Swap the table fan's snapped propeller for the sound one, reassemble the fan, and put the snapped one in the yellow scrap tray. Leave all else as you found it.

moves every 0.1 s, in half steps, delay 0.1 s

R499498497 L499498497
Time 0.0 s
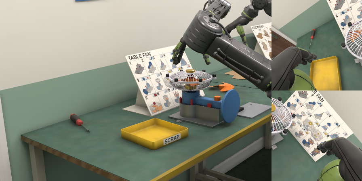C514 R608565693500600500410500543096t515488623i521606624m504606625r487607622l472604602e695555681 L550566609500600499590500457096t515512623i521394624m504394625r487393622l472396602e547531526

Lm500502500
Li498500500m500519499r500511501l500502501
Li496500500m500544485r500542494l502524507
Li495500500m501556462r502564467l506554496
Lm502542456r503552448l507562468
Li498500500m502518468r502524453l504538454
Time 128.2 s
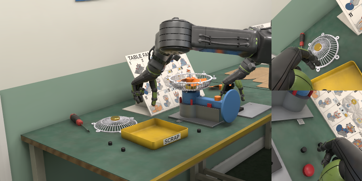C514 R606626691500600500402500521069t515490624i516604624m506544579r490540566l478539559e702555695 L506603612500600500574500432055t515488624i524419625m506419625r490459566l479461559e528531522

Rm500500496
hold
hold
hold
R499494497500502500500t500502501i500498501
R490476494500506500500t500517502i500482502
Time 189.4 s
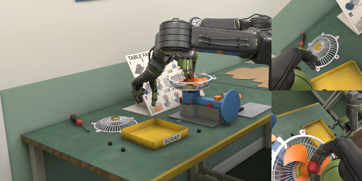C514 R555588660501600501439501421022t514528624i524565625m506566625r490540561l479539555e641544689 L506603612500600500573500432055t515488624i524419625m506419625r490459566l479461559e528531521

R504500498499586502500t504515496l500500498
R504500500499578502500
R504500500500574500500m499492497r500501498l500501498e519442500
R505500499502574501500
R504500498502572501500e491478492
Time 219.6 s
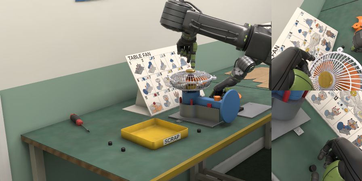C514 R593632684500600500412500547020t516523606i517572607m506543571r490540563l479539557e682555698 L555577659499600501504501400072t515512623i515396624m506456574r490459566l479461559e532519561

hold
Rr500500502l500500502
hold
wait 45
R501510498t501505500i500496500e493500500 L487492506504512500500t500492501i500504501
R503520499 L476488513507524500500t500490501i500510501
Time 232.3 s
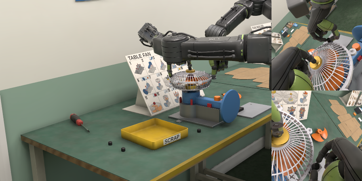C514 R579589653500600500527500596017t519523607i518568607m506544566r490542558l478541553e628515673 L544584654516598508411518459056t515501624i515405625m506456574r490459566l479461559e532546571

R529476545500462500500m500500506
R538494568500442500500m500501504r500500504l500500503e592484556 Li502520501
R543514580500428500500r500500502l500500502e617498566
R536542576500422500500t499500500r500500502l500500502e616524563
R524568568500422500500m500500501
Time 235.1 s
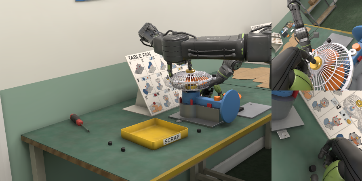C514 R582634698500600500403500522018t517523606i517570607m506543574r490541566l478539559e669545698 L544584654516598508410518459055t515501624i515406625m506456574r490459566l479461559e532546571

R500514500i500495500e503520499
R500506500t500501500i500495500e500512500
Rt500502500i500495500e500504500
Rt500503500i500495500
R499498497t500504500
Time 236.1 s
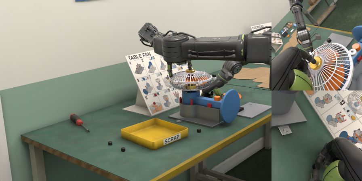C514 R582637699500600500403500522004t517532607i518558608m506543574r490541566l478539559e669548698 L544584654516598508410518459055t515501624i515406625m506456574r490459566l479461559e532546572

R498460496t501511494i502490493m500500497r500500497 Li502518502
R491434492500508500500t502512494i503489493m500500497l501500497
R483412485500516500500t501512494i502487493m500500497r500500497
R478396478501520498500i502487493m500500497r500500497l501501498e499448497 Li501517501
R479390473501524498500t501512494m500500497l501501498e491444495
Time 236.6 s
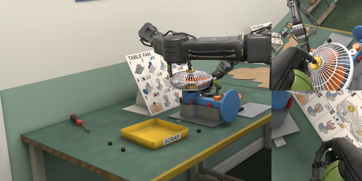C514 R580621696499600500405499530001t517533606i526557608m507543570r490541562l479539556e671538698 L544584654516598508411518459055t515501624i515406626m506456574r490459566l479461559e532546571

R482386468501528498500m500500497r500500497l500500498e492444493
R490388463500530500500m500500497l500500498e492444490
R496396460500528500500e487446487
R496408460499528497500m500500497r500501497l500501498e481450486
R487442459499526497500e466462486
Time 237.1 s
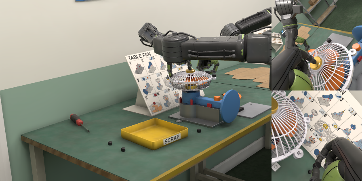C514 R577591687499600500416499554001t518534605i518557608m507544566r490541559l479540553e669523696 L544584654516598508411518459055t515501624i515406626m506456574r490459566l479461559e532546572

R480480460500524500500e454478486
R475502464500520500500m500501498r499501499l500501499 Li502517500
R476510469500516500500
R484508481500510500500
hold
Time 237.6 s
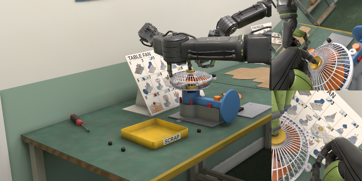C514 R572588678499600500428499569001t518534605i518557608m507544563r490542556l478542551e657521692 L544584654516598508411518459055t515501624i515405625m506456574r490459566l479461559e532546572

R501500498
hold
hold
hold
R499506502
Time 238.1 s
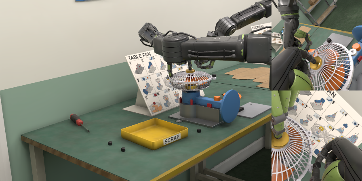C514 R572588677499600500428500570001t518534605i518557608m507545563r490542556l478542551e657521692 L544584654516598508411518459055t515501624i515406625m506456574r490459566l479461559e532546572

R498514503 Li501517502
R498514503
R500510500
hold
hold
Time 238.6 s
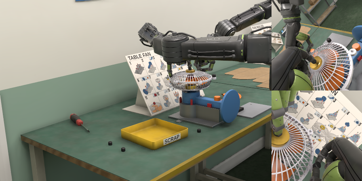C514 R572591678499600500428500570001t518535605i518557608m507545563r490542556l478542551e657523693 L544584654516598508411518459055t515501624i515405625m506456574r490459566l479461559e532546571

Li501518501
R500500500t501510496i503487492r500501499
hold
hold
R501500498 Li502518501
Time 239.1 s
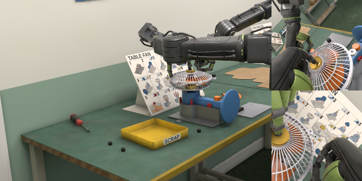C514 R572591678499600500428500570001t518534605i518557607m507545563r490543556l478542551e657523693 L544584654516598508411518459055t515501624i515406625m506456574r490459566l479461559e532546571

R501502498
hold
hold
hold
hold
R500498500
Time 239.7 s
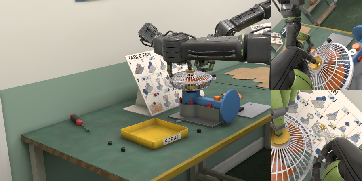C514 R572591678499600500428500570001t518534605i518557607m507545563r490543556l478542551e657523693 L544584654516598508411518459055t515501624i515406625m506456574r490459566l479461559e532546572

R500494500
R500490500
R500488500
hold
hold
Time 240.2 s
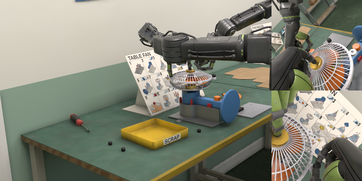C514 R572589678500600500428500570001t518534606i519557607m507545563r490543556l478542551e657522693 L544584654516598508411518459055t515501624i515406625m506456574r490459566l479461559e532546572

hold
R499504497
R499508497
R498508499
R498506499
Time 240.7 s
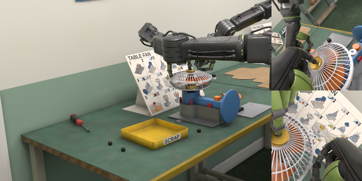C514 R572591678499600500428500570001t518534606i519557607m507545563r490543556l478542551e657523693 L544584654516598508411518459055t515501624i515406625m506456574r490459566l479461559e532546572

hold
hold
R501502498
R504502498
hold
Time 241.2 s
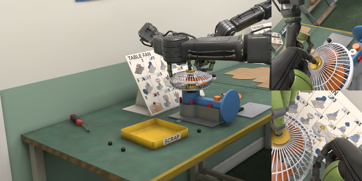C514 R572591678499600500428500570001t518534606i519557607m507545563r490543556l478542551e657523693 L544584654516598508411518459055t515501624i515406625m506456574r490459566l479461559e532546572

hold
R500500500 Li501517501
R498500499
hold
hold
Rt500508496i502490494
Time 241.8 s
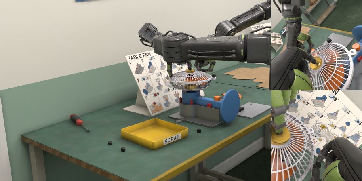C514 R572592678500600500428500570001t518534606i519557607m507545563r490543556l478542551e657523693 L544584654516598508411518459055t515501624i515406625m506456574r490459566l479461559e532546571

Rt500503499i501496498
R500500500t500499500i500501500 Li502516501
Rt500496501i499503500
Rt500495501i499504500
Rt500495501
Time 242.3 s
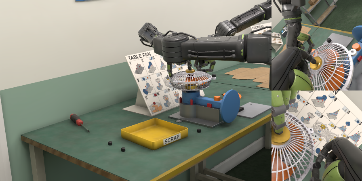C514 R572592678500600500428500570005t518531607i518560608m507545563r490543556l478542551e657523693 L544584654516598508411518459055t515501624i515406625m506456574r490459566l479461559e532546571

Rt500498499i500504500m500500502r500499501l500499501
Rt500500499m500499506r500499502l500500503
Ri500502500m500500507r500498506l501498505
Rm500500506r500499504l500499503
Rm500500506r500498504l501498504
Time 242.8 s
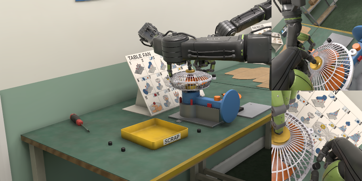C514 R572592678500600500428500570010t518529606i518564608m507544569r490541560l478540555e657523693 L544584654516598508411518459055t515501624i515406625m506456574r490459566l479461559e532546571

Rr500498503
R499496497r500499503l501499503
R499490497r500500502
R500486500m500500501l500500502
R500484500r500501502e500486496
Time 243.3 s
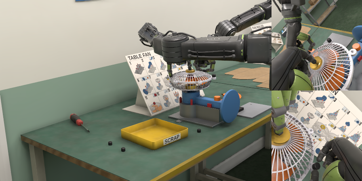C514 R572590678499600500428500570010t518529606i518564608m507544573r490539564l479539559e657523693 L544584654516598508411518459055t515501624i515406625m506456574r490459566l479461559e532546571

R500484500
hold
R501496498
hold
hold
hold
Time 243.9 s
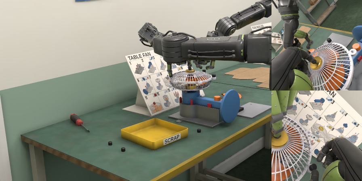C514 R572588678499600500428500570010t518529606i518564608m507544574r490540566l479539560e658521692 L544584654516598508411518459055t515501624i515406625m506456574r490459566l479461559e532546571

hold
hold
Li501516501
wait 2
R500500500t499505500i500495500
R500502500
R501504498t500504500
R501504498t500502500i500495500
R500506500i500495500
R500510500t500498500i501495500
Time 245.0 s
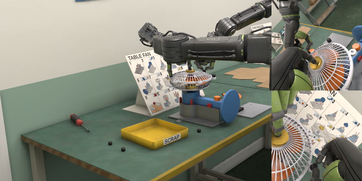C514 R572589678499600500428499570001t517534606i518558608m507544574r490540566l479539560e658521693 L544584654516598508411518459055t515501624i515406625m506456574r490459566l479461559e532546571

R501514498t501501499i501497498
R501516498499500497500t501505498i501494496m500500497r500500498l500501498 Li502516501
R501516498t501502500i501498498r500500497l501500497
Ri500498499m500500497
Ri500497499l500500498
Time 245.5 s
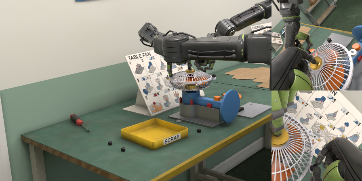C514 R572590678500600500428500570000t518536603i519556606m507544571r490540563l479539557e657522693 L544584654516598508411518459055t515501624i515406625m506456574r490459566l479461559e532546572

hold
R502510497t500500501m500500499r500501499
R502508497t500497503i500501500m499500500r500501500l501500500
R502504497t500490503i499509501m500500502r500500502l501500502
R504500498t499486504i498515501m500499503l500500502
R504496498t499485504i498514501m500500502r500500502
R502488501t499488503m500500502r500500502l500500502
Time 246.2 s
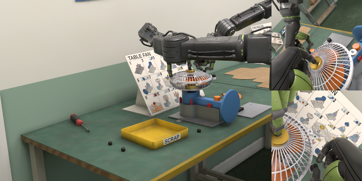C514 R572590678500600500428501570013t517527606i517567608m507543573r490540564l479539558e657522693 L544584654516598508411518459055t515501624i515406625m506456574r490459566l479461559e532546572

R502478508502496501500t500496500
R511486528500484500500
R519506546500472500500t500501499
R518538563500462500500e559530519 Li502516502
R512566566499454502500t500501500e542542516
